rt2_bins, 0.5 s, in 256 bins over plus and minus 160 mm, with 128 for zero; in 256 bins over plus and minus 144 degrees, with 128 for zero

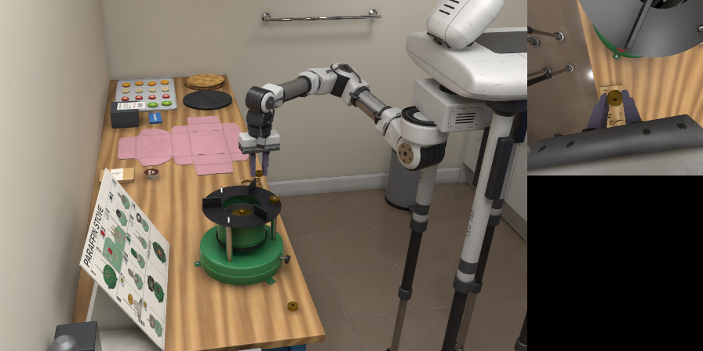R 682 -111 972, 1 0 -100, 99 10 1, 24. Base. Camera 953 1335 1768, -17 -86 -48, -98 19 1

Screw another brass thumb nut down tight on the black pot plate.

0 146 141 149 128 128 171 255 128 128 128
